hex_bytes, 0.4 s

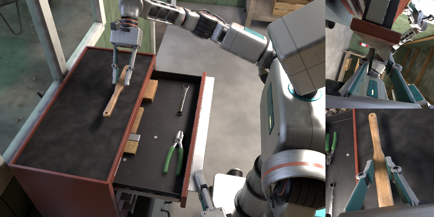R -145 685 791, -14 72 -68, -98 0 20, 29. L 107 777 452, -18 6 98, -10 -99 4, 26. Camera 1989, 0 72 69, 100 0 0

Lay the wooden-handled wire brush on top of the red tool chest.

7F97F68138008008009C0800800800800800800FFF
